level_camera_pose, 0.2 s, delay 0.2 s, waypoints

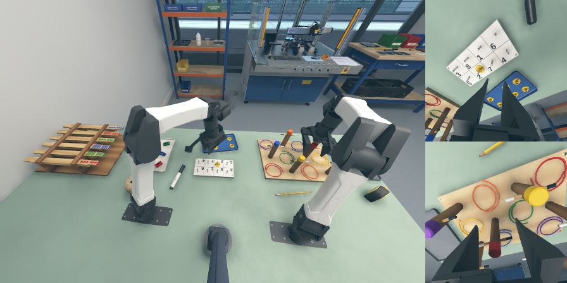R 469 527 404, 0 100 1, -98 -1 18, 75. L -27 535 428, 10 99 8, -60 -1 80, 31. Camera 1444, 0 74 67, 100 0 0
R617632351500600501402499518075 L493634357510599508440499580031

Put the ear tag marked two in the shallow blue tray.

L504637353510599509442499581031
